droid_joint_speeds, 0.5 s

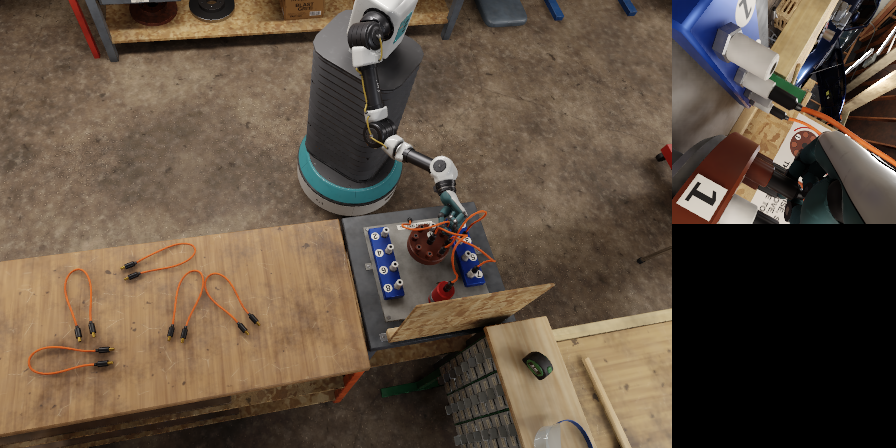R joints 40 25 73 -36 -49 -29, 619 -581 990, 8 -97 -21, 100 8 -2, 0, tips 10 52 103, 20 46 106, 6 46 61, -10 43 56, -22 42 51. Torso joints 276. Base. Camera 605 -1418 2387, -18 42 -89, 82 56 10

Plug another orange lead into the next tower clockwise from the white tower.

[0.01, 0.00, 0.11, -0.04, -0.05, -0.04, 1.00, 0.000, 0.003, 0.001, 0.000, -0.005, -0.003, 0.000, 0.000, 0.000, 0.000, 0.000, 0.000, 0.000, 0.000, 0.000, 0.000, 0.000, 0.000, 0.000]
